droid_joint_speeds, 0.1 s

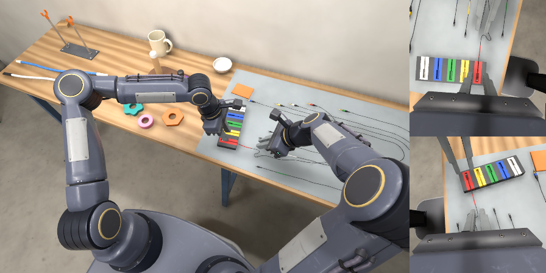R joints -1 36 -3 97 23 47 78, 501 -107 52, 5 57 -82, 100 -9 0, 10. L joints 22 57 64 96 -59 63 -23, 487 16 63, 5 -35 -94, -99 -14 0, 24. Torso joints 432. Camera 109 -124 744, 43 26 -86, 41 -91 -7

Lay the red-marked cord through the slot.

[0.03, -0.34, -0.05, 0.02, 0.05, 0.21, 0.16, 0.55, 0.43, -0.14, 0.37, 0.08, 0.31, -0.11, -0.30, 0.46, 0.000]
